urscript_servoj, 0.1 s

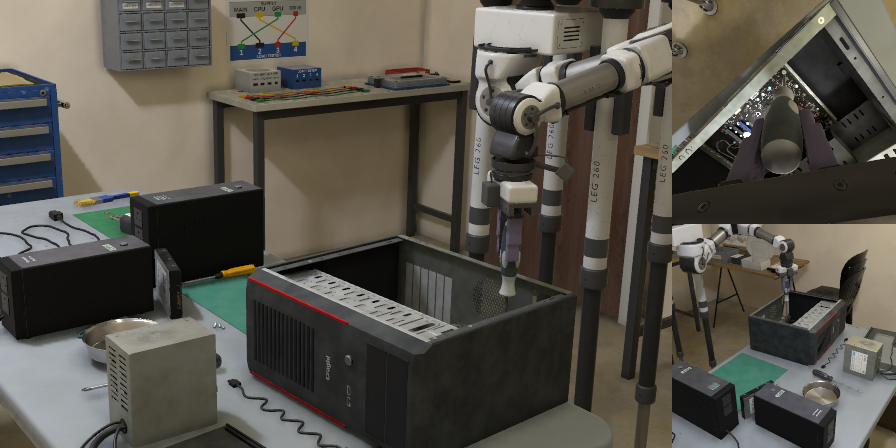R joints -94 111 98 109 72 76 -159, 600 302 242, 0 0 -100, 53 85 0, 31. Torso joints 675. Base. Camera 1837 1256 731, -64 -71 -28, -75 67 1
servoj([-1.6469, 1.9414, 1.7065, 1.9102, 1.2576, 1.3325, -2.7791])
rq_move(183)
set_torso([0.675])
set_base([0.000, 0.000, 0.0000])

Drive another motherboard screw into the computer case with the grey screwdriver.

servoj([-1.6512, 1.9385, 1.7093, 1.9120, 1.2616, 1.3301, -2.7737])
rq_move(205)
